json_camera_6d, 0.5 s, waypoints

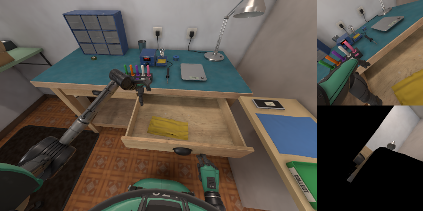R 209 288 545, 7 -9 99, 5 -99 -9, 30, tips 15 24 124, 23 69 126, 6 69 125, -10 41 66, -22 39 60. L -75 -53 606, 15 65 74, -26 75 -61, 96, tips 16 12 122, 24 -106 124, 6 -107 125, -9 -40 66, -21 -39 59. Base. Head 5 44. Camera 1327, -1 -65 -76
{"right": {"position": [0.209, 0.288, 0.545], "rotation": [-0.996, -0.058, 0.066, 0.052, -0.995, -0.091], "gripper": 0.030, "thumb": [0.015, 0.024, 0.124], "index": [0.023, 0.069, 0.126], "middle": [0.006, 0.069, 0.125], "ring": [-0.010, 0.041, 0.066], "little": [-0.022, 0.039, 0.060]}, "left": {"position": [-0.075, -0.053, 0.606], "rotation": [0.954, 0.100, -0.284, -0.260, 0.750, -0.608], "gripper": 0.096, "thumb": [0.016, 0.012, 0.122], "index": [0.024, -0.106, 0.124], "middle": [0.006, -0.107, 0.125], "ring": [-0.009, -0.040, 0.066], "little": [-0.021, -0.039, 0.059]}, "base": [0.000, 0.000, 0.000], "head": [0.088, 0.769]}

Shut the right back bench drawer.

{"right": {"position": [0.219, 0.210, 0.611], "rotation": [-0.996, -0.054, 0.070, 0.045, -0.990, -0.131], "gripper": 0.031, "thumb": [0.015, 0.024, 0.124], "index": [0.023, 0.069, 0.126], "middle": [0.006, 0.073, 0.126], "ring": [-0.010, 0.041, 0.065], "little": [-0.022, 0.039, 0.059]}, "left": {"position": [-0.075, -0.052, 0.606], "rotation": [0.954, 0.100, -0.284, -0.260, 0.750, -0.608], "gripper": 0.096, "thumb": [0.015, 0.012, 0.122], "index": [0.024, -0.105, 0.124], "middle": [0.006, -0.107, 0.125], "ring": [-0.009, -0.040, 0.066], "little": [-0.021, -0.039, 0.059]}, "base": [0.000, 0.000, 0.000], "head": [0.087, 0.769]}
